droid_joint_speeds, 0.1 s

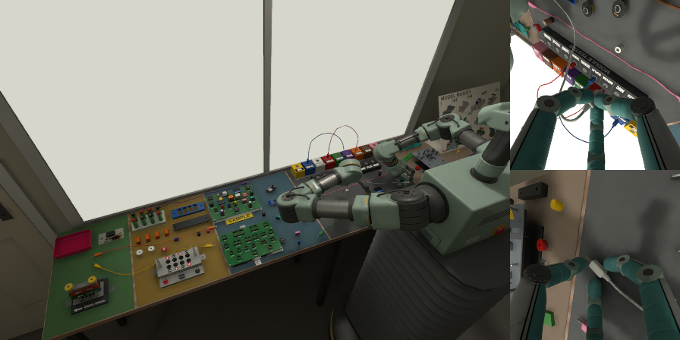R joints 82 22 -119 88 129 -123 48, 426 -257 21, -30 -58 -75, 33 68 -66, 26, tips 0 -21 147, 19 10 147, -19 10 147. L joints 60 48 -75 136 61 -79 71, 461 91 150, 53 -45 -71, -55 46 -70, 5, tips 0 8 143, 12 -4 145, -11 -3 145. Torso joints 428. Base. Camera -338 821 1099, 70 -25 -67, -35 -94 -2

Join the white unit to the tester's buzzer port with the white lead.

[0.00, 0.00, 0.00, -0.01, 0.00, 0.00, -0.01, 0.81, 0.000, 0.000, 0.000, 0.000, 0.000, 0.000, 0.000, 0.000, 0.000, 0.00, -0.01, 0.00, -0.01, 0.00, 0.00, 0.00, 1.00, 0.000, 0.000, 0.000, 0.000, 0.000, 0.000, 0.000, 0.000, 0.000, 0.000, 0.000, 0.000, 0.00]
